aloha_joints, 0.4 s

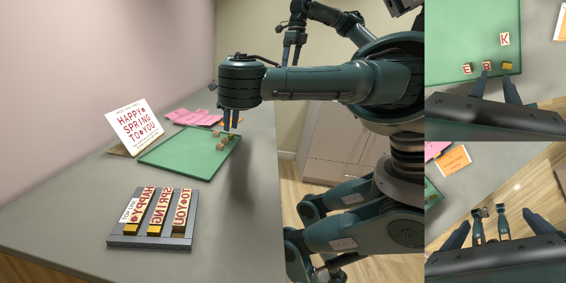R joints 128 37 -99 103 -58 97 -114, 394 -136 277, 0 0 -100, 0 -100 0, 110. L joints 87 50 -87 107 -91 91 52, 444 209 71, 0 0 -100, -10 -100 0, 33. Torso joints 327. Base. Camera 60 784 338, 57 -70 -43, -77 -64 3
[1.526, 0.865, -1.523, 1.872, -1.594, 1.592, 0.909, 0.30, 2.226, 0.644, -1.723, 1.803, -1.009, 1.695, -1.989, 1.00, 0.327, 0.000, 0.000, 0.000]

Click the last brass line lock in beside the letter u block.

[1.495, 0.753, -1.534, 1.810, -1.629, 1.564, 1.026, 0.30, 2.225, 0.645, -1.723, 1.803, -1.009, 1.694, -1.989, 1.00, 0.327, 0.000, 0.000, 0.000]
